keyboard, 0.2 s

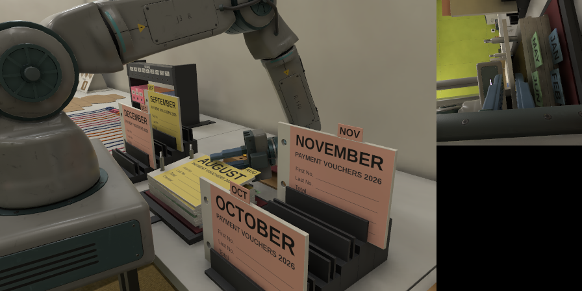R -18 284 744, -99 12 -5, 12 99 3, 17. Base. Camera 364, -1 31 95, 100 5 0

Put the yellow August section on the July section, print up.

> d4 w1 x1
